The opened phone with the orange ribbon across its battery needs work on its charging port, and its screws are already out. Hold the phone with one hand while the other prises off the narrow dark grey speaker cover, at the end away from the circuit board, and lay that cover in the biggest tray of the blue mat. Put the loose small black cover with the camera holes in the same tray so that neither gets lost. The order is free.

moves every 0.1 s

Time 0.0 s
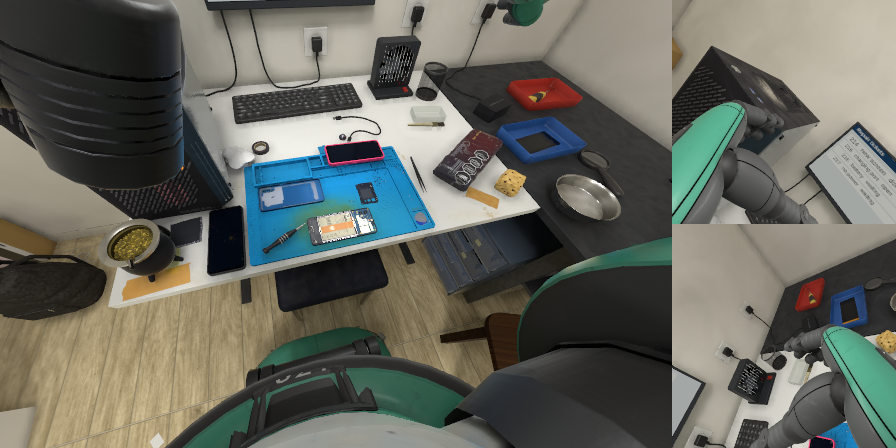C559 R542515347472534590596511526096t515488623i521606624m504606625r487607622l472604602e610492274 L458508324509508599599512490096t515512623i521394624m504394625r487393622l472396602e406481251

hold
Lm500502500
Li498500500m500519499r500511501l500502501
Li496500500m500544485r500542494l502524507
Li495500500m502555462r502563467l506554496
Lm502541456r503551448l507561468
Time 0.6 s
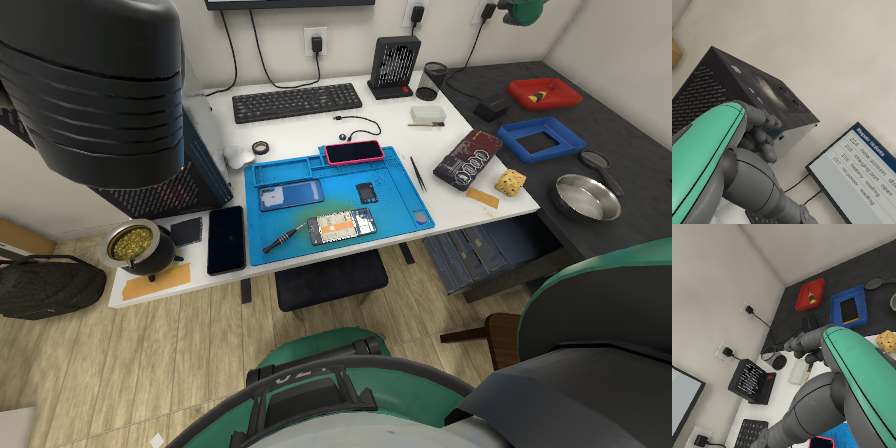C559 R542515347472534590596511526096t515488623i521606624m504606625r487607622l472604602e610492274 L458508324509508599599512490080t515512623i517394624m504439609r488437613l474423609e406481251

Li498500500m502517469r502523457l505539455
Ll501510466
Lm500501494l500499484
Lm500500496r500500498
Rt507504501i500503499m500501500 Lm500500497r500499496l501500496
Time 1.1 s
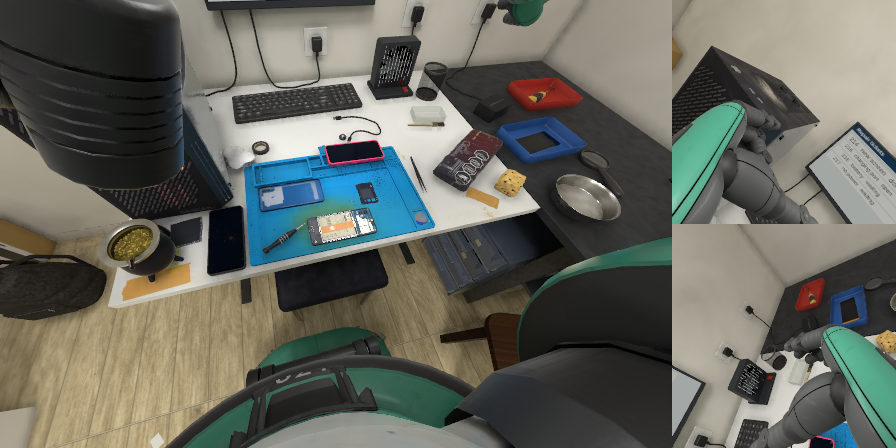C559 R542515347472534590596511526096t515488623i521606624m504606625r487607622l472604602e610492274 L458508324509508599599512490072t515512623i515395624m506456575r490460570l478461561e406481251

Rt537527501i501509496m500509499r500504499 Lr500500498
Rt558557487i503525486m500522495r499513495l497504497 Lr500500498
Rt550582467i505530479m500539482r497528485l494509493 Lr500500498
Rt510587453i505528478m500535479r496531480l490516486
Rt485561464i503516485r496521484l491516485
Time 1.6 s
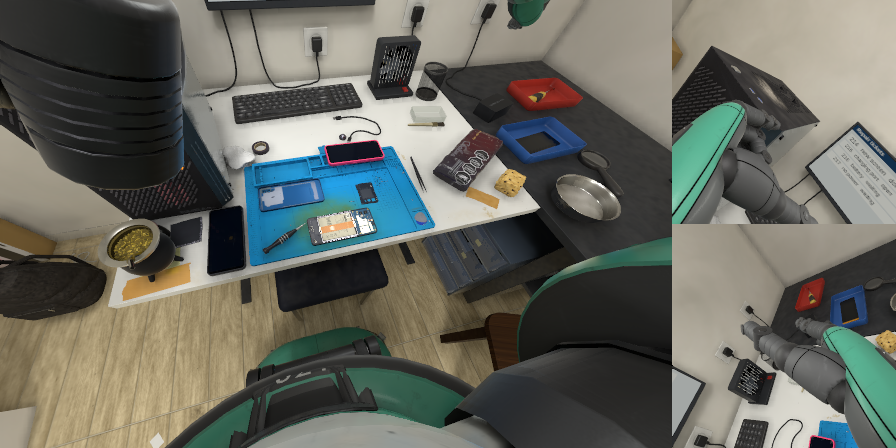C559 R542515347472534590596511526045t575583587i526638603m504648607r484638605l465614595e610492274 L458508324509508599599512490072t515512623i515394624m506456575r490460566l479461559e406481251

Ri501505495l494508492
Rt489509495i498497503m501500500
Rt495494506i493473521m500478515r500489509l499499501
Rt492479512i491441528m500425517r503447521l502477512
Rt483465511i493421519m501400482r506409498l510438506
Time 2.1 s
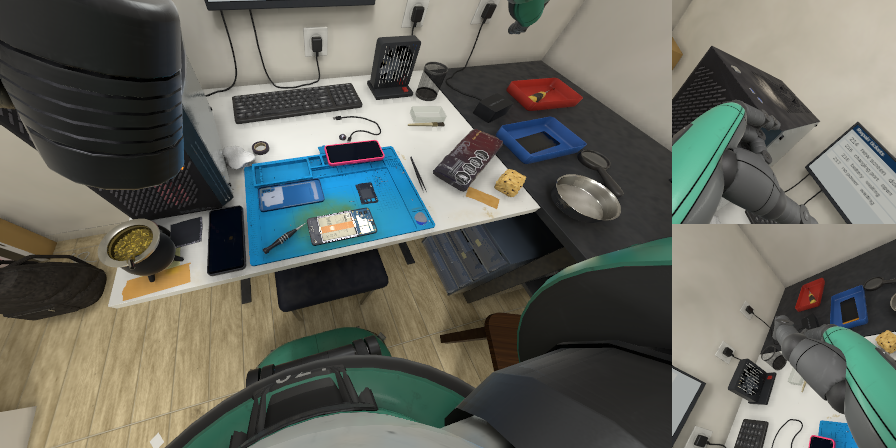C559 R542515347472534590596511526000t554588587i518600626m504599624r484607619l463604601e610492274 L458508324509508599599512490072t515512623i515394624m506456575r490460566l479461559e406481251

Rt471457500i497439506m502422455r507415458l515425477
Rt472466494m502467456r505453450l512449457
Rt482478494i500490498m501494480r502489469l508482466
Rt491490497i500498499m500499494
Rt496497496i500497499m500500498r500500495l501500495
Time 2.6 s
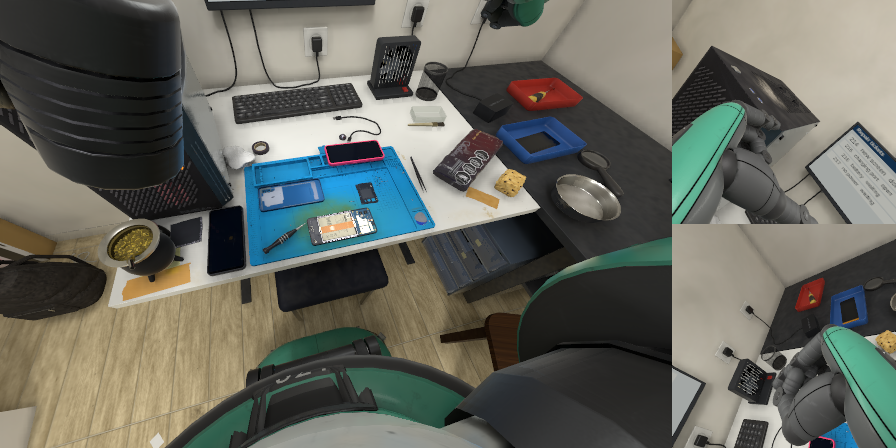C559 R542515347472534590596511526000t523546582i517553626m506543575r490540570l478538563e610492274 L458508324509508599599512490072t515512623i515394624m506456575r490460566l479461559e406481251

R500500501500499500500t498498498i501494498l500501496 L500500500499500499500t500494501i500505501
R500501502499497500500t499498499i500496499 L501501499498501496500t500489501i500511501
R501503505497494499500i501496499 L501502499495501492500t500488501i500512501
R501506509495491498500i500498499 L502504499491502487500t500489499i500513495
R501507510495489498500i500499500 L503505499488503482500t500489493i500513488
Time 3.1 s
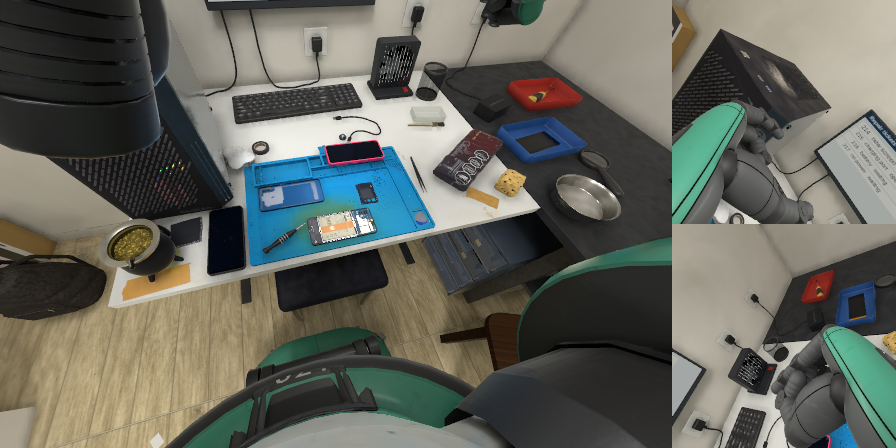C559 R542517350463540584593511536000t521544581i517547624m506544574r490540566l478539559e613496273 L459510324513517598599495487048t515497624i515412623m506456575r490460566l479461559e403483250

R501508510495488499500 L503506499487503479500t500491490i500506492
R501508510495488499500 L503507499486502478500t500497494i500503494
R501509509495488498500 L503508499486502477500t500497494
R501509508495488498500 L504508499486502477500t500497499i500503498m500500499
R501510508496488498500 L504509499486502477500t500493499i500506499m500500497r500499498l500500498e489511494
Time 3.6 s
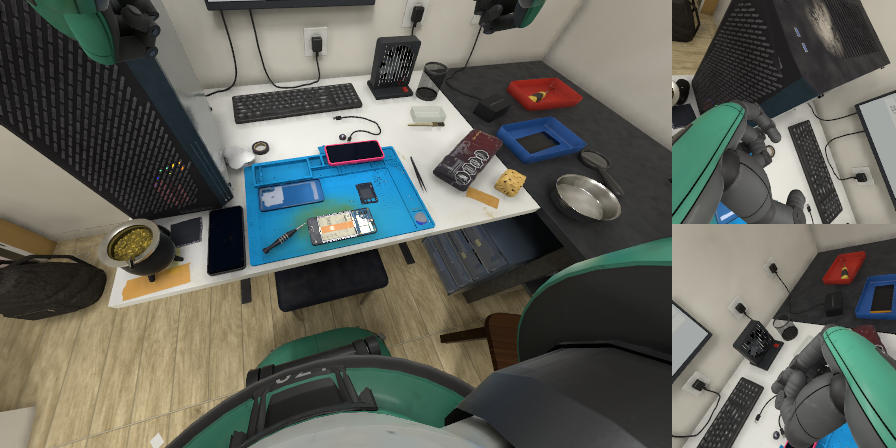C559 R542523355447549569583513555000t521544581i517548625m506544574r490540566l478539559e620509270 L461515323528532591587451490036t515488614i516419614m506456574r490460566l479461559e395490248

R501511507496487498500 L504509499487501477500t499500498i499499499m500501500r500499500l500500501
R501511506497487498500 L505510498487501477500m500500501r500500501l500500501
R501512506498488499500 L505511498487501477500t500503498
R501512506498488499500 L505511498488501476500i500499500
R501513505498487499500 L505512498488500476500
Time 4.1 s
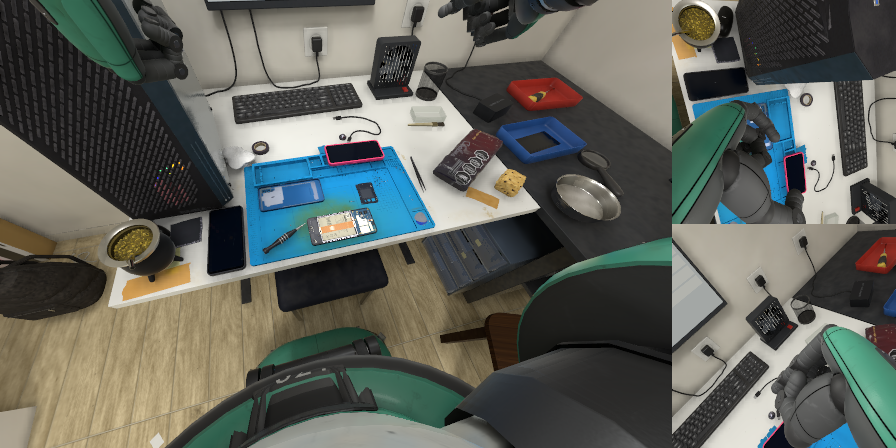C559 R541529357435554554569514571000t521544581i517548625m506544574r490540566l478539559e623521268 L464520322543536583560420503037t515489612i515418613m506456574r490460566l479461560e389498245

R500515504499487499500 L505513497489500476500
R500516504501487499500 L506513497489500476500
R499517503502487499500 L507513497489499475500
R498518502502487499500 L507514497489499475500
R498519502503488499500 L507515498489499476500e490517489
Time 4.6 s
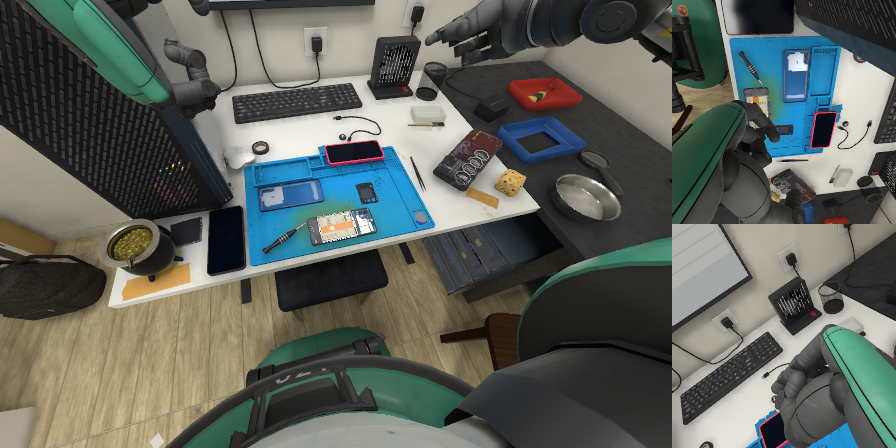C559 R540539359424555535548511587000t521544581i517548625m506544574r490540566l478539559e625534265 L469528320558527577513404524037t515489612i515418613m506456574r490460566l479461560e383509241

R496521500504488499500 L508515498489499476500
R495523498505488499500e500518491 L509515498489499475500
R494524497506489499500 L510517498489499475500
R493525495507489499500 L511518499489498476500
R492526493508489499500 L512519501490498476500
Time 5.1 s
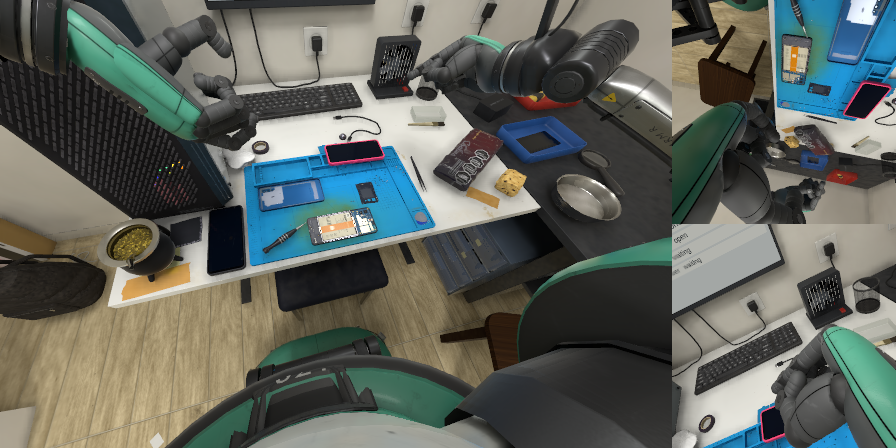C559 R536552356418553523527500596000t521544581i517548625m506544574r490540566l478539559e625544260 L474536320565513575468415542037t515489612i515418613m506456574r490460566l479461560e379520237

R491527492508490499500 L514520502490498475500
R490528490508490499500 L514521503490496475500
R489528488509491499500 L515522505490494476500
R488526487510491499500 L515523507490492477500
R488525486510491498500 L515524509491489478500
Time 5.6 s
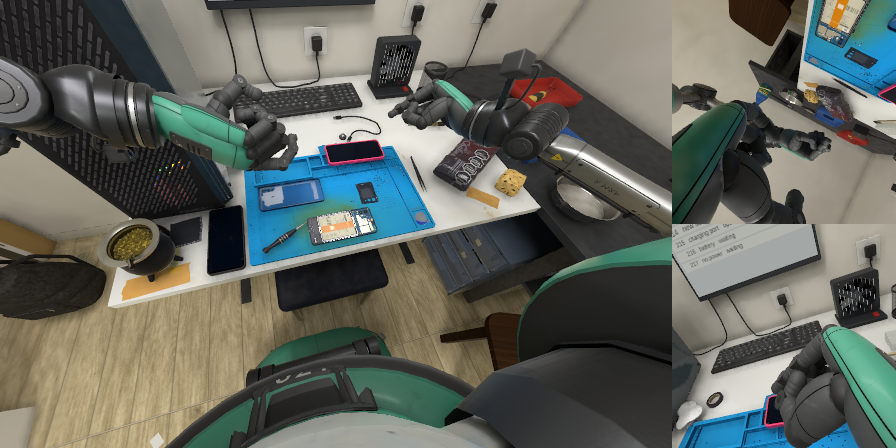C559 R530566350416551516509483598000t521544581i517548625m506544574r490540566l478539559e624551254 L482548324558499581431447549037t515489612i515418613m506456574r490460566l479461560e379532237

R489525485510492498500 L515525510491487479500
R488524484510493499500 L515525510490486480500
R488523483511493499500 L514524510489485480500
R488522482511492498500 L514523509489484481500
R488523479510492497500 L513521508488484483500
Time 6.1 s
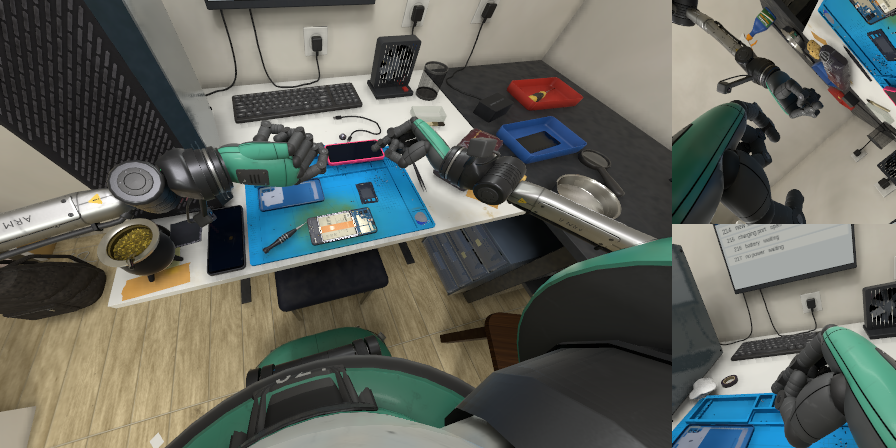C559 R523579340415551514494464593000t521544581i517548625m506544574r490540566l478539559e623554251 L488561331532499595406487531037t515489612i515418613m506456574r490460566l479461560e383544243

R488523476510493497500 L512518507487485484500e511512515
R487523474510493497500 L511517505485485485500e511510515
R486522472510494496500 L509517504482485487500
R485521471509495494500 L508516503479487490500
R484519471509496493500 L506516502477489493500
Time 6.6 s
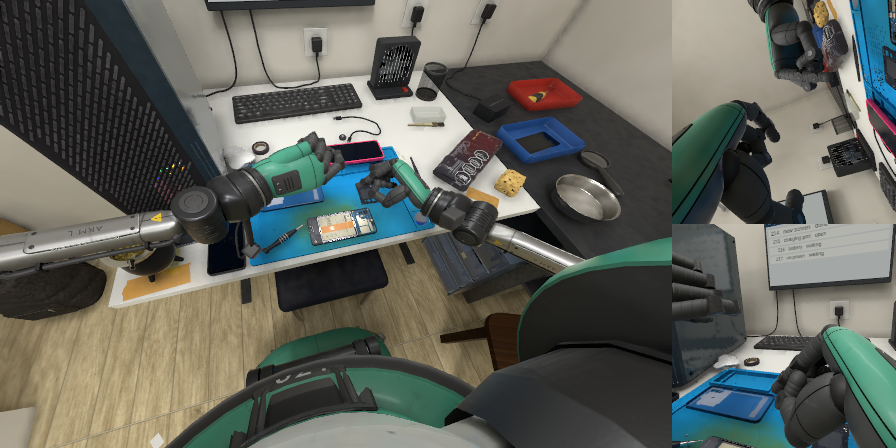C559 R517590327417554515482449584000t521544581i517548625m506544574r490540566l478539559e621560245 L491572334510522597401515506037t515489612i515418613m506456574r490460566l479461560e388547252

R486521473507498493500 L503516500476491496500
R488526477505499493500 L501515498475492500500
R492524485504499495500 L499514495474493502500
R497518494 L497514492473494504500
R500510499 L496513490473495505500
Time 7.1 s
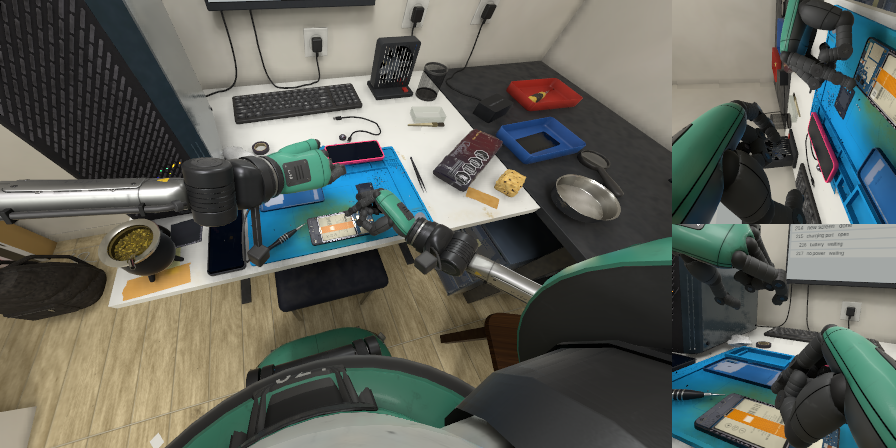C559 R512603318422560519475443579000t521544581i517548625m506544574r490540566l478539559e617568236 L491582331495567574402512482037t515489612i515418613m506456574r490460566l479461560e393531262

R500504500 L496512487473495505500
L497511485473494505500
L496510484473494505500e521460511
L496510484473495504500e518467508
L496509486473495503500
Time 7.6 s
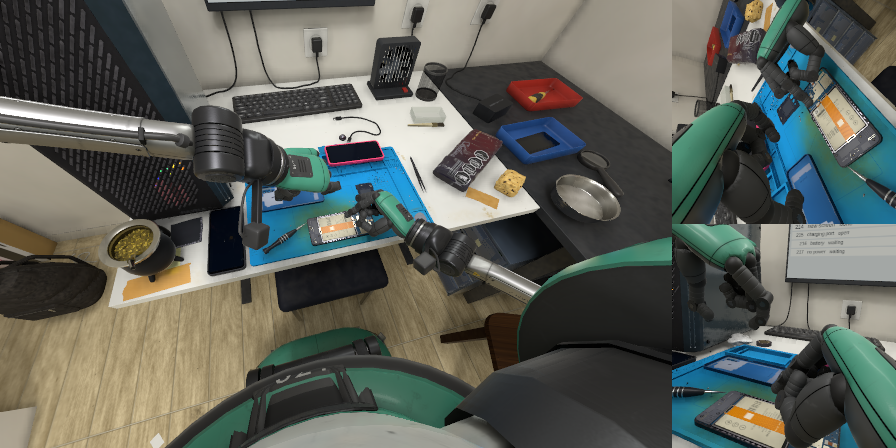C559 R512603318422560519475443579000t521544581i517548625m506544574r490540566l478539559e616568237 L488590321484593532404494472037t515489612i515418613m506456574r490460566l479461560e401511268

L496510487473497501500
L495512487473500499500
R500500500 L497518489478501498500
L499525494488501498500
L500524497496500499500
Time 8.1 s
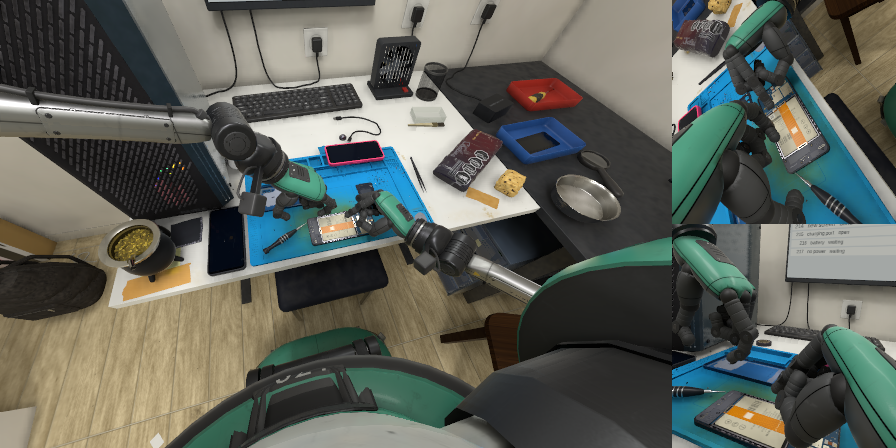C559 R512603318422560519475443579000t521544581i517548625m506544574r490540566l478539559e617568237 L487600315486599497404486476037t515489612i515418613m506456574r490460566l479461560e404517271

L500517499
L500509499
Le500499500
hold
hold
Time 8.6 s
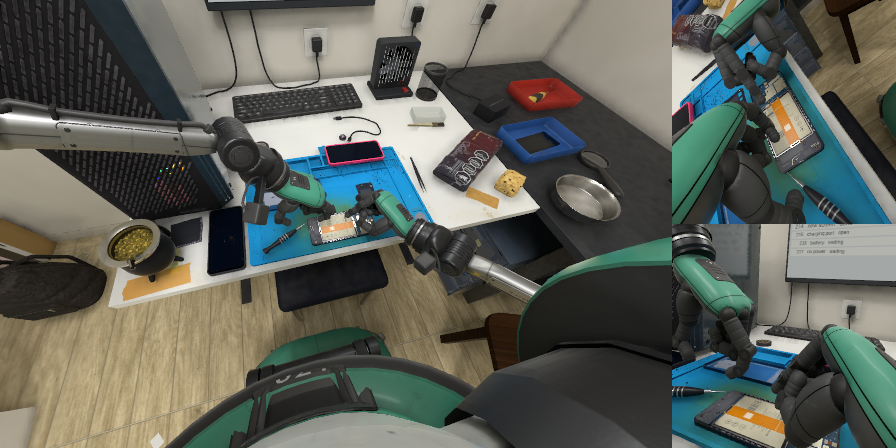C559 R512603318422560519475443579000t521544581i517548625m506544574r490540566l478539559e617568237 L487603314486599497404486475037t515489612i515418613m506456574r490460566l479461560e404519272

R500501500 L500501500
R500508499 L500508499
R500516498 L500515497499499500500
R500517498 L500515498
R500513499 L500511500
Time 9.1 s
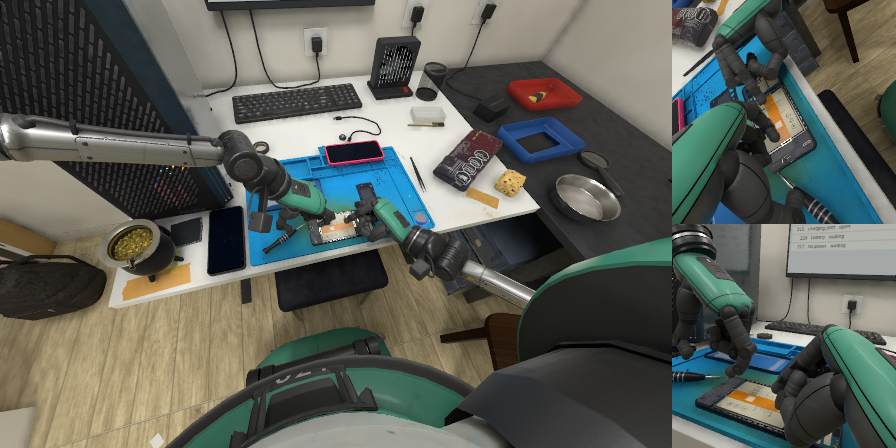C559 R512609317422560519475443579000t521544581i517548625m506544574r490540566l478539559e616570237 L487609314486599496404486474037t515489612i515418613m506456574r490460566l479461560e405522273

R500509500 L500509500
R500507500 L500507499e501500501
R500505500 L500505499e503499502
R500504500 L500504500
hold
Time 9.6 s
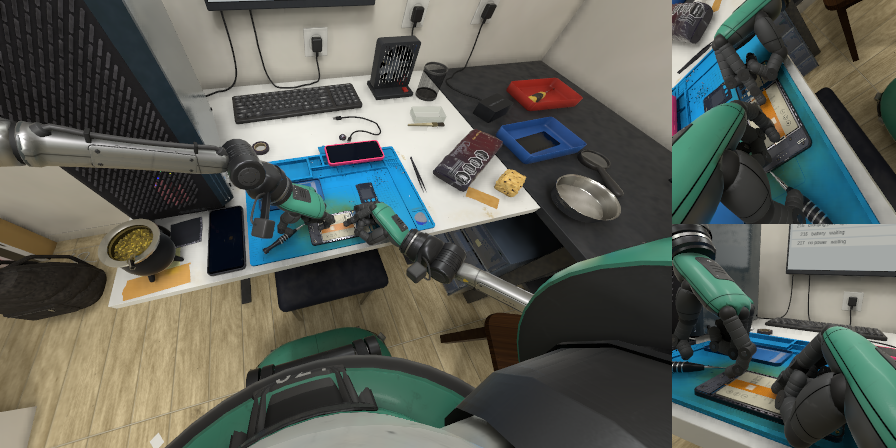C559 R512613317422560519475443579000t521544581i517548625m506544574r490540566l478539559e615571238 L487612314486599496404486474037t515489612i515418613m506456574r490460566l479461560e406523274

R500501500 L500501500
hold
hold
R500502499 L500502500
R500503499 L500503500
R500502500 L500502500
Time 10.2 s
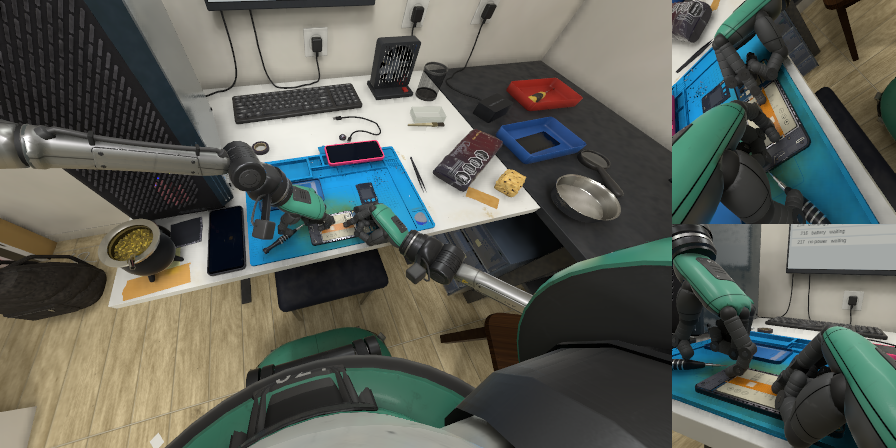C559 R512613317422560519475443579000t521544581i517548625m506544574r490540566l478539559e615571238 L487613314486599496404486475037t515489612i515418613m506456574r490460566l479461560e406524274

L500501500
hold
hold
Ri500499500 L500502500
L500504500
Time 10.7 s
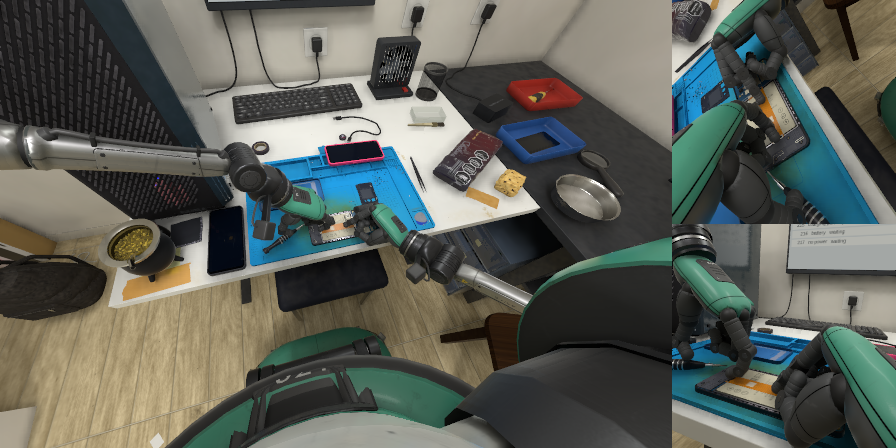C559 R512613317422560519475443579000t521544581i517548625m506544574r490540566l478539559e615571238 L487614314486599496404486474037t515489612i515418613m506456574r490460566l479461560e406524274

hold
L499502499500500500500
Li500499501
hold
R500502500i500499500 L499502500
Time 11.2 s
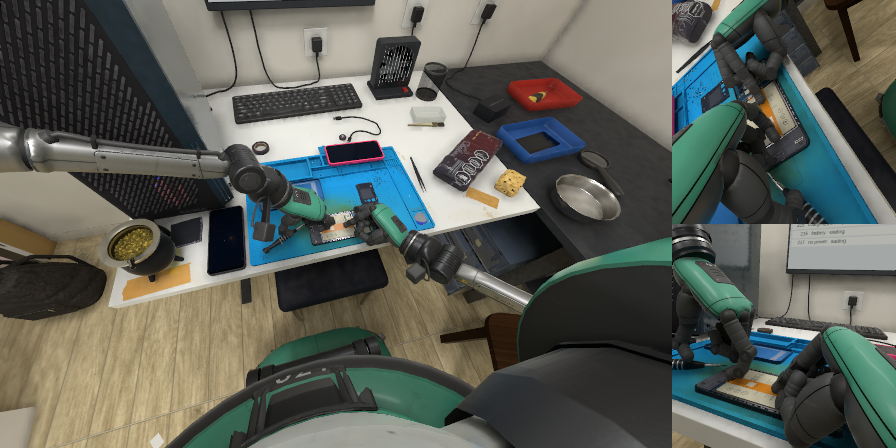C559 R512613317422560519475443579000t521544581i517548625m506544574r490540566l478539559e615571238 L487614314487599497404487474037t515489612i515418613m506456574r490460566l479461560e406524274

R500503500 L498501502
R500504500 L496501503
L496501503i500499501
L496501502i500499501
L495501501
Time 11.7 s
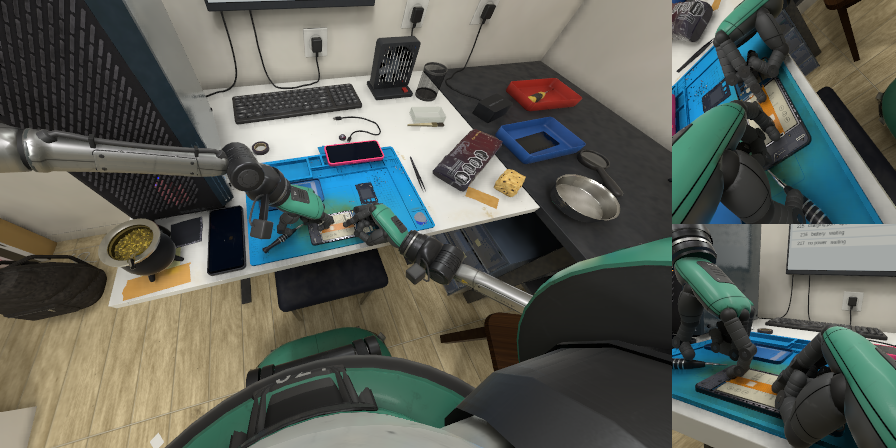C559 R512614317422560519476443578000t521544581i517549625m506544574r490540566l478539559e614571238 L486614315487599497404487475038t515489612i516416613m506456574r490460566l479461560e405525274

Ri500497499 L494502500
L494502500i499502501
L495502499
Li500502501
L498501500
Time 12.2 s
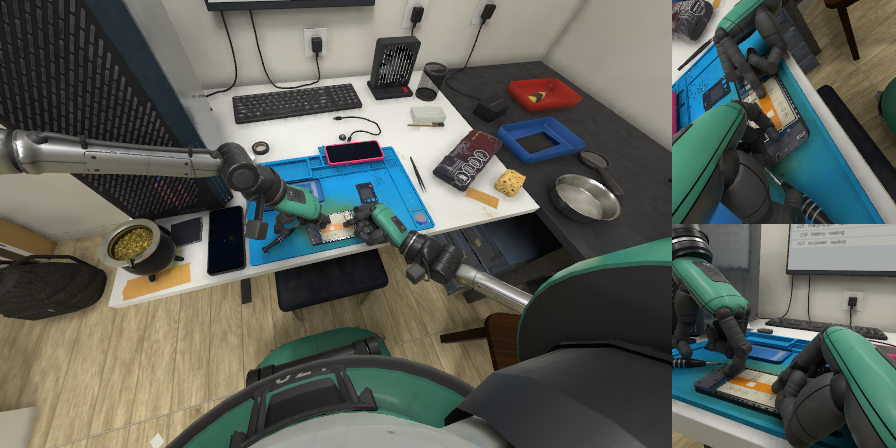C559 R512614317422560519476443578000t521544581i517548625m506544574r490540566l478539559e614571238 L484614314487599497404487475036t515488612i515417614m506456574r490460566l479461560e404525273

L498500500i500502500
Ri501497499 L499499500
L503497501
L507495502
Ri500497499 L505496502i500499499
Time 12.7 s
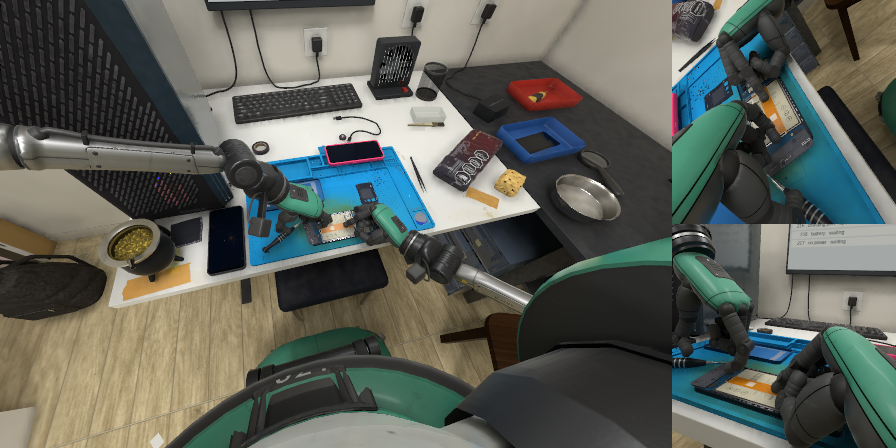C559 R512614317422560519476443578000t521544581i518548625m506544574r490540566l478539559e615571238 L486613315487599496404486474036t515489612i515419614m506456574r490460566l479461560e405524273

hold
hold
L500500500
Lt500497496i501503496
L502502499501499497500t501492494i502509494
L503504498502499495500t502488495i502512496
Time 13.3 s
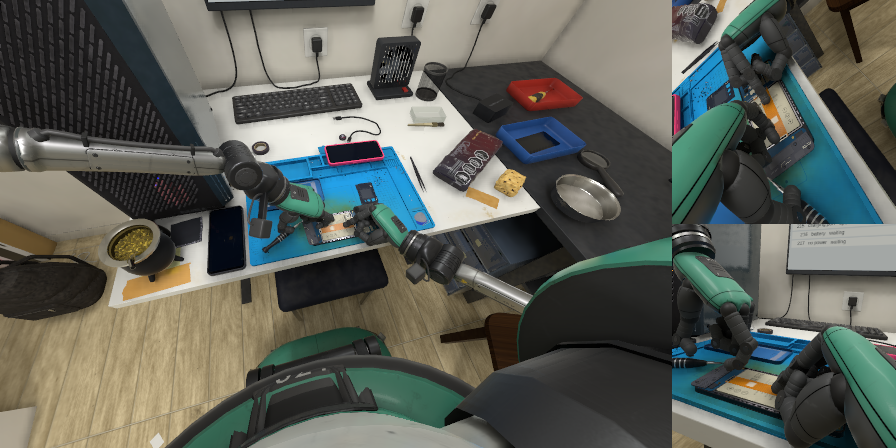C559 R512614317422560519476443578000t521544581i517548625m506544574r490540566l478539559e614571238 L487613314489599497404489473028t516483608i516424608m506456574r490460566l479461560e405525273

L504504497502500494500t501490497i501509498
L504504497501500493500i501505498m500500499r500500499l500500499
Ri500496499 L504505497501500493500t500503500i500502500m500501500l501500500e494507496
L504505497502500494500t500501500
L503504498502500495500
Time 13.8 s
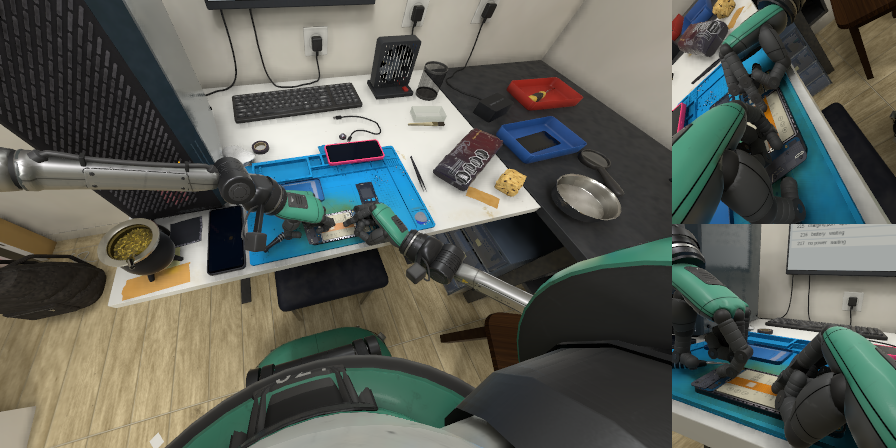C559 R512613317422559519476443578000t521544581i517548625m506544574r490540566l478539559e615571238 L489615313501600501404501473019t517478606i517431608m506457574r490460566l479461559e402528271

L502503498501500496500t500497500i500501500
L502503499t501492498i502509497m500499498r500500499l500500499
L501504500t500499500i500500499m500499500r500500501l499500500
L500505500t500500501i499498501
L500504500i499495502m500500501r500500501l500500501
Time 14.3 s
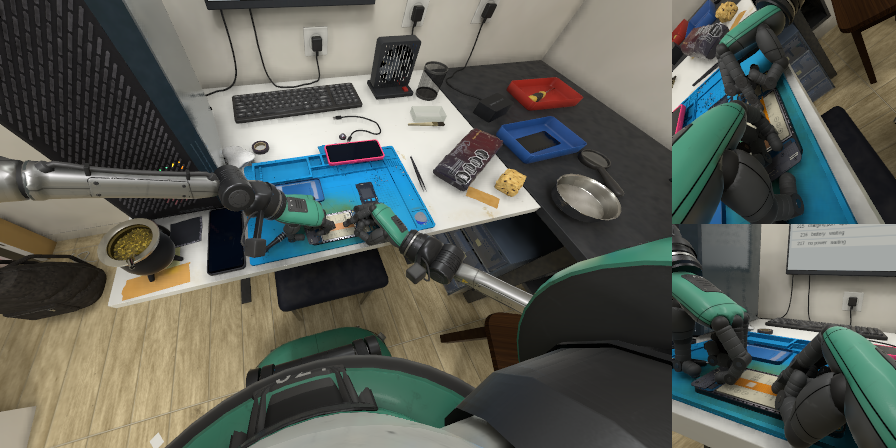C559 R512613317422559519476443578000t521544581i517548625m506544574r490540566l478539559e615571238 L490617312503600501404503474014t517474606i517433607m506456574r490460566l478461559e401531270

L500502500
L500502500l501500500
Li499497501
Li499497502
Ri500495498 Lt501497500i500501502
Lt501495499i500503501
Li500504501
Ri501494498 Lt500497500i500504501
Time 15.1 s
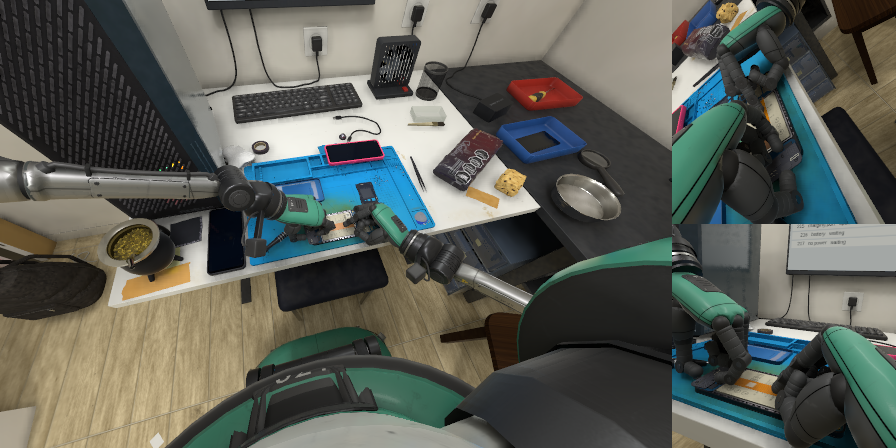C559 R512613317422559519476443578000t521544581i517548625m506544574r490540566l478539559e615571238 L490617312503600502404504474010t518471606i518435607m506456574r490460567l479461560e401531270

Lt500498500i500504501
Lt500498500i500504501
L499503500t500501499i500501500r500500499
Lt500498498i501503498m500500498r500500497l500500498
Lt500495497i501505497m500500497
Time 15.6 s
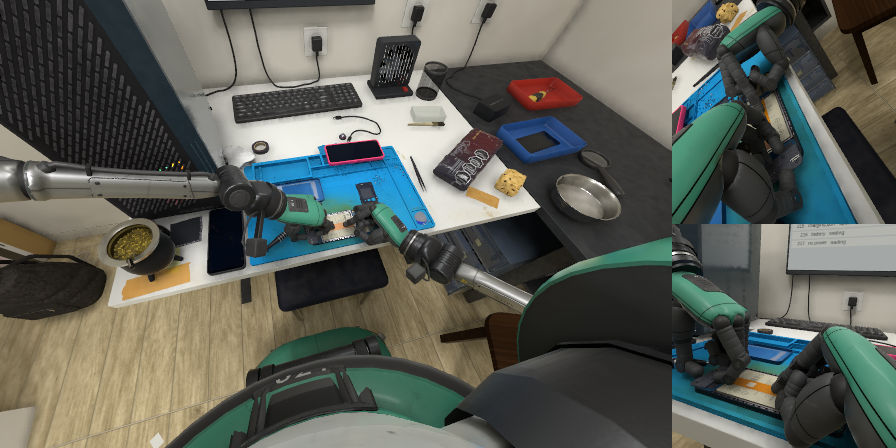C559 R512613317422559519476443578000t521544581i517548625m506544574r490540566l478539559e614571238 L490617312503600502404504474009t518470606i518437607m506457574r490460565l479461559e401531270

Lt500496498i500504499m500500497r500500497l501500497
Lt500495498i500506499m500500497r500500497
Li501506499m500500497r500500497l501499497
Lm500500497r500500497
hold
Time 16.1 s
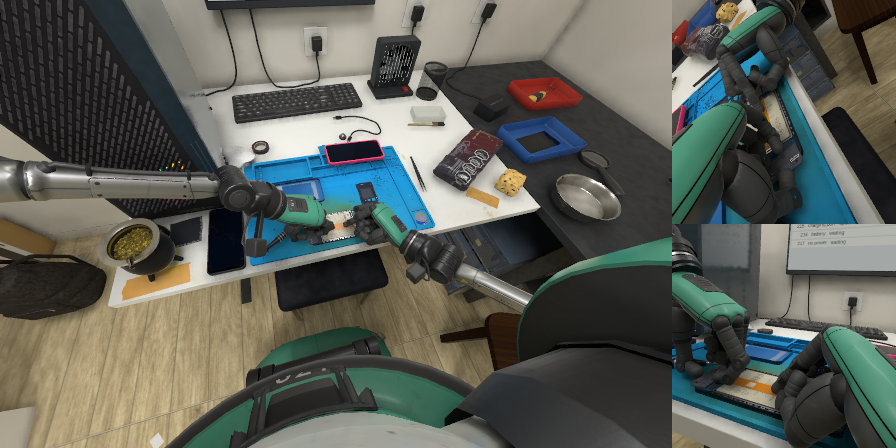C559 R512613317422560519476443578000t521544581i517548624m506544574r490540566l478539559e615571238 L490617312503600502404504474008t518470606i518437607m506456569r490460561l479460555e401531270

Lm500500497r500499497l500500498
Ri500495498
hold
Ri500496498 L499501500m500499498r500499499l500499499
Ri500497499 L500499500
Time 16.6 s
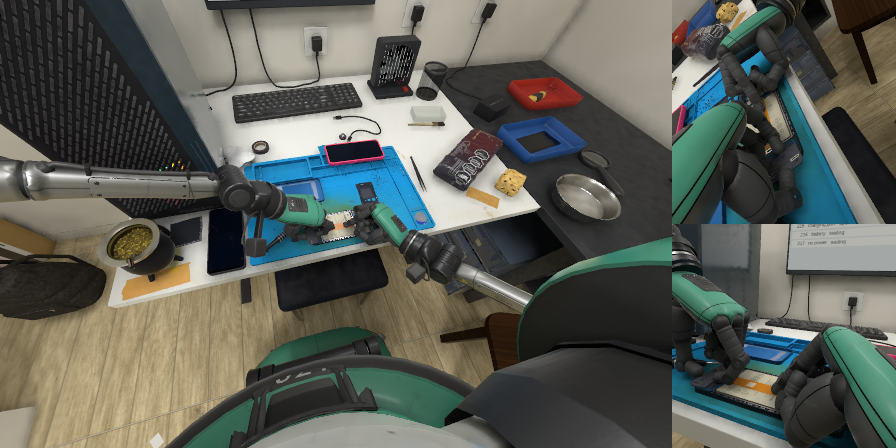C559 R512613317422560519476443578000t521544581i517547624m506544574r490540566l478539559e615571238 L490617312503600501404504474008t518469606i518437608m506456565r490459558l479459552e401531270

Ri500496499 L503499499
L506499499t500496498r499499499
Ri500497499 L507499499t500497499i501505498
L507498500t500498499m500500501r500499500
L506496500
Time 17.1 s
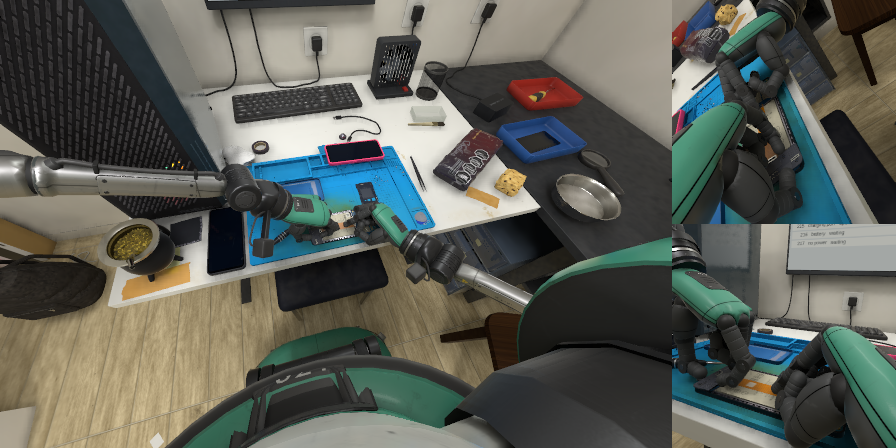C559 R512613317422560519476443578000t521544581i517548625m506544574r490540566l478539559e615571238 L493616312503600501404503474008t518469606i518437608m506455565r490458557l479459552e403530272

L504493500m500500502r500500502l500500501
L502488500
L500485500
L499490501
L500497501
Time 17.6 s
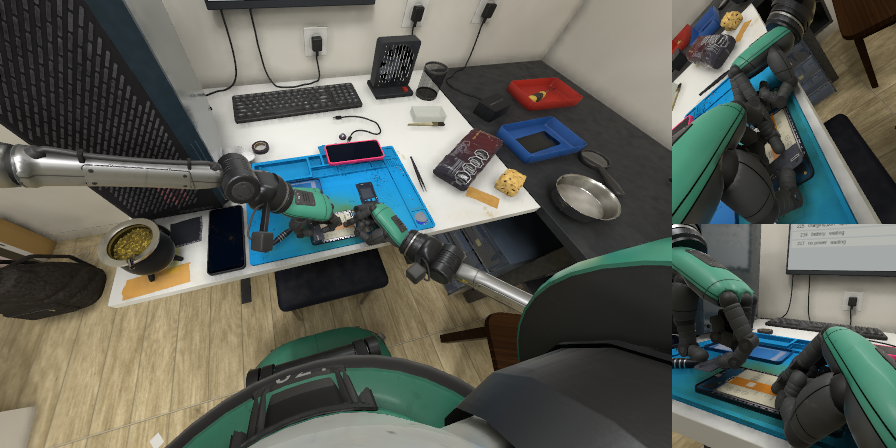C559 R512613317422560519476443578000t521544581i517548625m506544574r490540566l478539559e615571238 L494611312503600501404503473008t518469606i518437608m506455566r490458559l478459553e402527271

hold
hold
R500499500 L499499503499497500500
R501492500 L498499507499494499500e502494501
R506480500501502499500 L495498514499489499500
R514473500503504498500i500501500 L494497519499484498500
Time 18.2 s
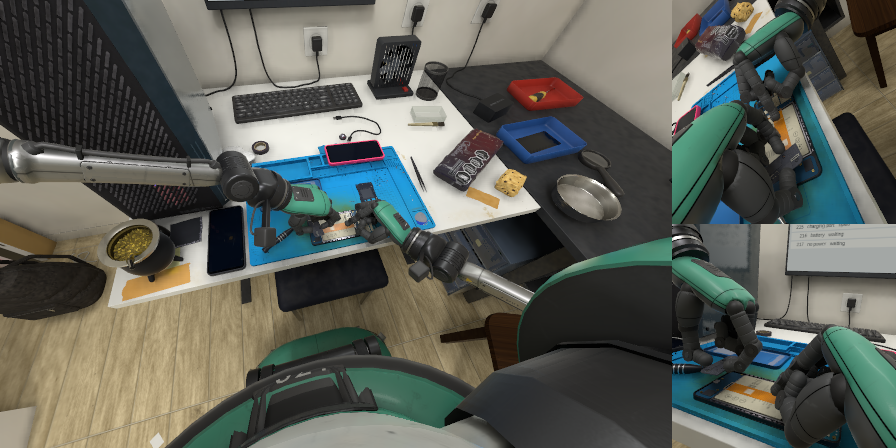C559 R513609317423560520476443579000t521544581i518545624m506544574r490540566l478539559e616570235 L493610315504600500407504465008t518469606i518437608m506455566r490458559l478459553e403525271

R524477500505506497500i500502501 L493496521499482498500
R531484500506507497500 L493497521498482499500
R535489501507508497500 L493496522498482499500
R535490501508509497500 L493496523499481498500
R535489501508509496500 L493496522499481498500
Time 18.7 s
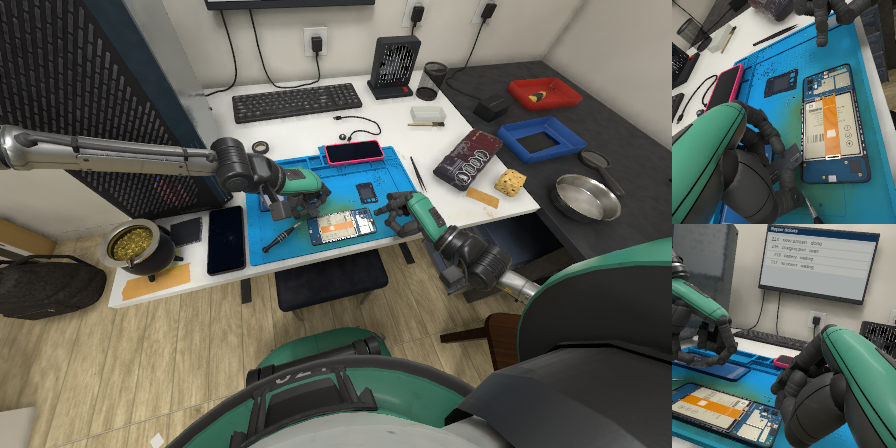C559 R529600319430561537483435574000t521544581i518547624m506544574r490540566l478539559e617562221 L489608327508600499424505435008t518469606i518437608m506455566r490458559l478459553e403523272

R535489501507509496500 L492497521499482499500
R535489501507509496500 L492497522499482499500e501506501
R536490501508509497500 L493498522498482498500e502506502
R536490501508509497500 L494499522499482498500e504508503
R533491501507508496500 L494501521499481499500
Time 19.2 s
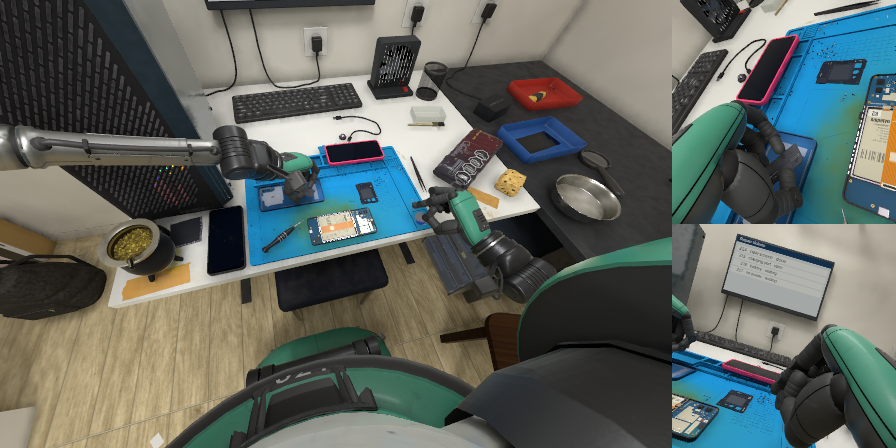C559 R549594320442559556490426567000t521544581i518547624m506544574r490540566l478539559e614555207 L485607339511599500451505413008t518469606i518437608m506455566r490458559l478459553e404527273

R524492501505506497500 L493501522499481498500
R515496500503504499500 L493504522498482498500
R507498500502502500500 L493504522499482499500
L493504522499482499500
L493504521499482498500e511506507
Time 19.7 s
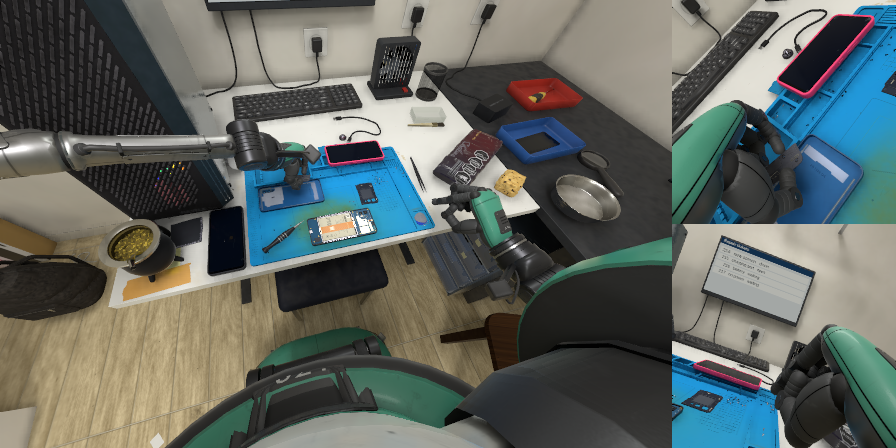C559 R557592321448557563492423563000t521544581i518547624m506544574r490540566l478539559e612554203 L481609350514599501481504402008t518469606i518437608m506455566r490458559l478459553e408533275

L494503522499482498500
L494504522499482499500
L493504521499482499500
L494503519499484499500
R500500500 L495503516499487499500
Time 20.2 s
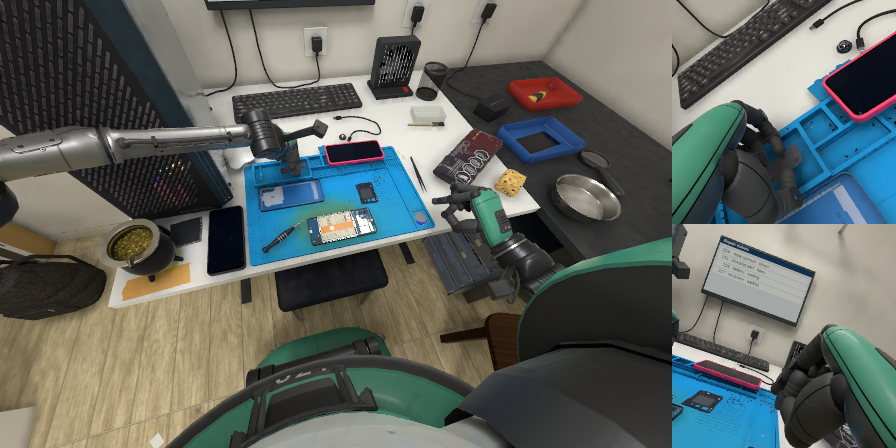C559 R557592321448557563492423563000t521544581i518547624m506544574r490540566l478539559e612554203 L477611363517599504518501402008t518469606i518437608m506455566r490458559l478459553e416537279

L497507509500492500500
L499509502
L500509500
L500508500e503501501
L500506500
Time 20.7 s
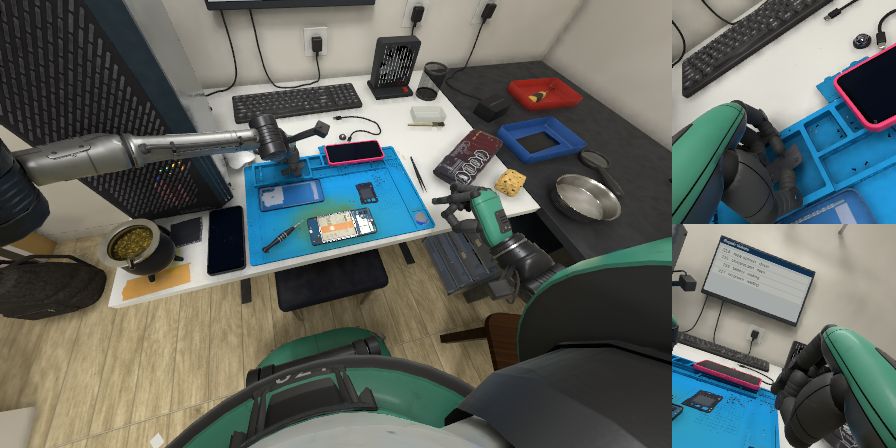C559 R557592321448557563492423563000t521544581i518547624m506544574r490540566l478539559e612554203 L476616365517599505525500403008t518469606i518437608m506455566r490458559l478459553e419539280

L500503500
Lt499499500i500504497m500501501l501501501
hold
hold
L500502499
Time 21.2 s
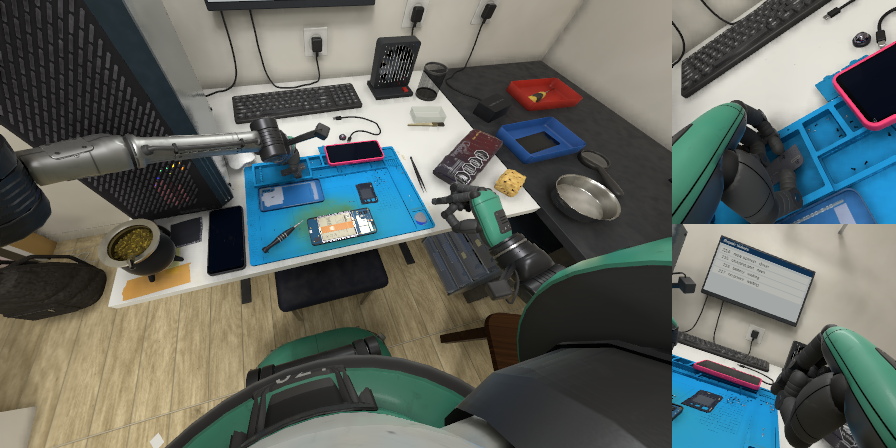C559 R557592321448557563492423563000t521544581i518547624m506544574r490540566l478539559e612554203 L476616365516599505525501403008t518470607i518438607m506456567r490458559l479460554e419539281

Li501503499
L500501499t500499500i500501500
L500500499t500501500i500499500
L500499499t500502500
L500498500t500503500i500498500
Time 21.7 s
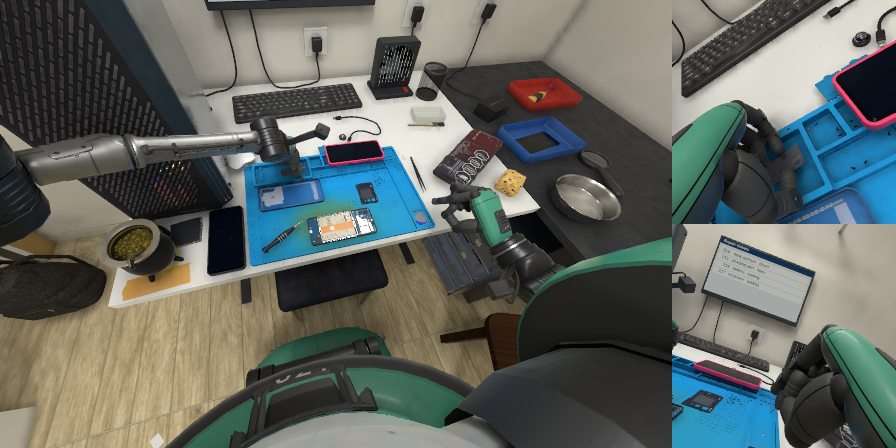C559 R557592321448557563492423563000t521544581i518547624m506544574r490540566l478539559e612554203 L476616365516599505525501403009t518471607i518437607m506456567r490458559l479460554e419539280

L500497500t500503500i500497500
L500497500t499506501i499494500m500500501r500500501l500500501
L500496500t498511500i498489501m500500504r500500502l500500502
L500493500t498512502i498486504m500500505l500500503
L500489500i498490503m500500505r500500502l500500503
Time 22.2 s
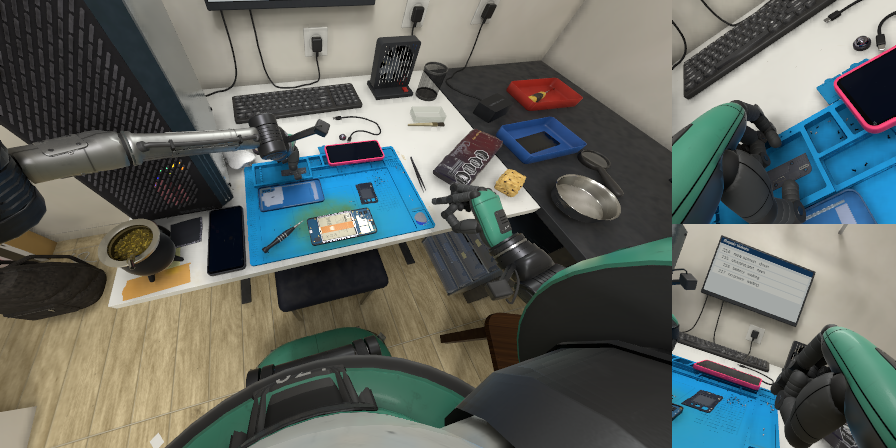C559 R557592321448557563492423563000t521544581i518547624m506544574r490540566l478539559e612554203 L476614365517599505525501403027t516482608i516425608m506457571r490458561l478460556e419538280

L501486499500501500500r500500502
L506483497500506500500m500500502r500500502l500500502
L512483495500512501500i500499500r500500502
L516489494501516502500
L518496494501517502500r500501501l501501501e503494502
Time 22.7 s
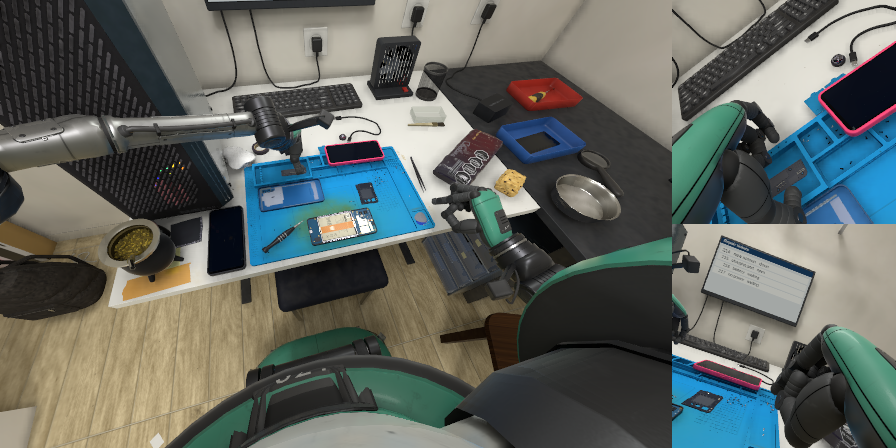C559 R557592321448557563492423563000t521544581i518547624m506544574r490540566l478539559e612554203 L480606363516599503513501401033t516486609i515420610m506457574r490458564l478460559e417535280

L519499493501517502500r500501501
L519500493501517502500
L518501493501518501500r500501501
L518500493501518501500
L518499493501517501500
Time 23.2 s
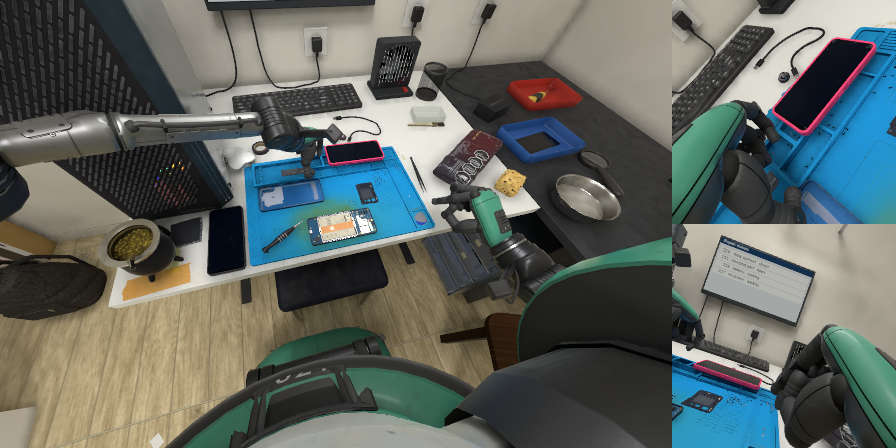C559 R557592321448557563492423563000t521544581i518547624m506544574r490540566l478539559e612554203 L491606360512599500476503403033t516486609i515420610m506457574r490460566l479461560e419534281

L518499493501517502500
L518500494501517502500
L519500494501517501500e509499504
Re502498501 L519500493501517501500
L518499493501517502500
